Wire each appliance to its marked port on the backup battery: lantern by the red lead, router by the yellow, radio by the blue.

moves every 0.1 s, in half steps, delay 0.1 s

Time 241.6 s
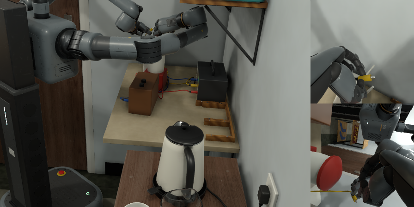C529 R510635660473554580405500468000t516541607i524552608m506544569r487541562e498620562 L498643690580549536546490412000t514465608i525446610m506454563r486457556e405580686

hold
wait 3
R501498510512512505500 L483522507502512498500
R505496520525522508500 L465544513506522498500
R504494524529526510500 L453558519508528497500
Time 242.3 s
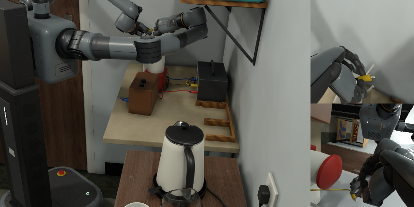C529 R511635661475550583404499472000t516541607i524552608m506544569r487541562e497620561 L497645690581548533543491410000t514465608i525446610m506454563r486457556e404579688

R502494528531526510500 L448564520506532496500
R501498536531526512500 L448568522506530500500
R503502544531526512500 L450568524506528504500
R504508556529524512500 L452568527504524506500
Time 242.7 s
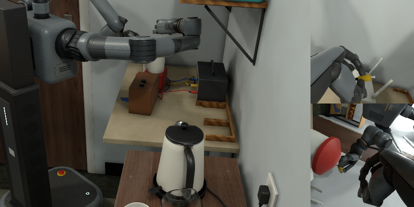C529 R512633668490528595401496491000t516541607i524552608m506544569r487541562e493617554 L486659694588545517521495402000t514465608i525446610m506454563r486457556e399578694

R501514568523520512500 L452566527503520510500
R500518576515512509500 L454564527501514518500
R498522578508506507500 L456564527498508526500e495506516
R498526578500500506500 L462560529496498534500e495504508
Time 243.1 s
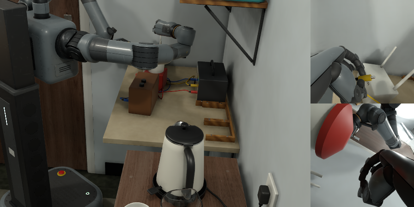C529 R513636682502511599401488504000t516541607i524552608m506544569r487541562e497626558 L476674699585552504505498400000t514465608i525446610m506454563r486457556e397580700

R496528576492496501500 L470552528495488540500t508483491i499518486
R493530574480492499500 L478540524493482542500t508481490i499519484
R493532570470490496500 L484530521493480542500
R494530560466490494500 L491524519493478542500
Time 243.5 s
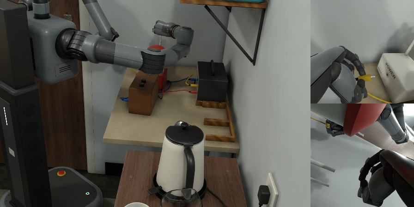C529 R512642699499518598401486502000t516541607i524552608m506544569r487541562e503635573 L468687705567574506513497401000t515466608i525446610m506454563r486457556e397581701

R492526550463490491500 L493524520493476542500
R493522536461492489500 L495520518493476542500
R494520528459492487500 L495518516493478540500
R495518520459494487500 L495512510494486526500
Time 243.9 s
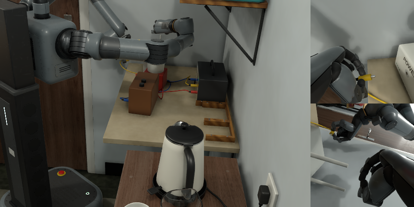C529 R510649710494544590400492497000t516541607i524552608m506544569r487541562e506631590 L466692710539591511531498405000t515466608i525446610m506454563r486457556e400586703

R495516516461496487500 L498506504497494512500
R493514514461496487500 Lt506483491i499518486
R493516510461496487500e489460563 Lt505487494i499514489r500500499
R493520508461496485500e486464559 Lt505491496i499511492
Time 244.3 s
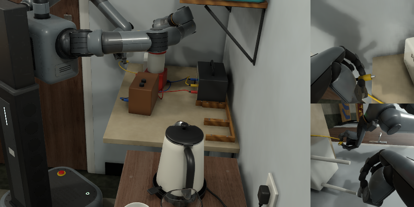C529 R509654714496569572400500494000t516541607i524552608m506544569r487541562e505623604 L465694711526596511538500407000t516466608i525446610m506454563r486457556e402590704

R495522508461496485500
R494528506461496485500
R494536504463498485500
R494550502467498488500 L500500500
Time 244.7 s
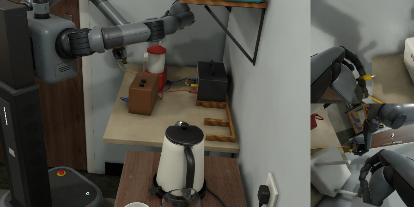C529 R508660714502588548401509489000t516541607i524552608m506544569r487541562e501617617 L465694711527596511538500407000t517467608i525446610m506454563r486457556e402589704

R496560502471498488500
R498558502482500493500
R498546500
R500526498
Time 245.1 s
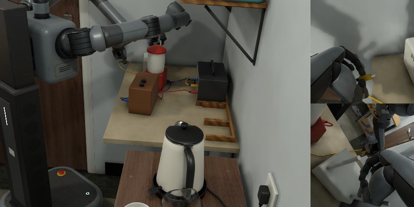C529 R508673714509595529402514486000t516541607i524552608m506544569r487541562e497619627 L465694711527596511538500407000t517467608i525446610m506454563r486457556e402590704

R500508498
hold
hold
hold
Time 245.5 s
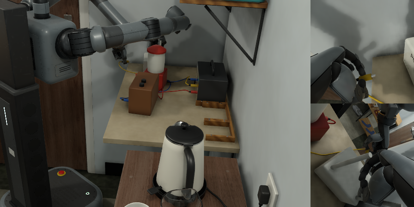C529 R508676714509595529402514486000t516541607i524552608m506544569r487541562e497621627 L465694711527596511538500407000t517467608i525446610m506454563r486457556e402590704

hold
R502500500 Lt503490496r500500501
R502504500
R502508498
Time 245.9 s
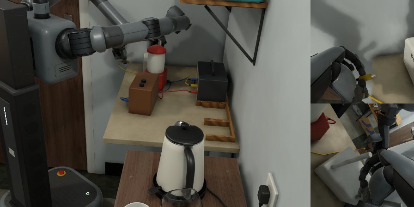C529 R508676714509595529402514486000t516541607i524552608m506544569r487541562e497621627 L465694711527596511538500407000t516467608i525446610m506454563r486457556e402590704

R504510498
R504510498
R502510498
R500510498500502500500
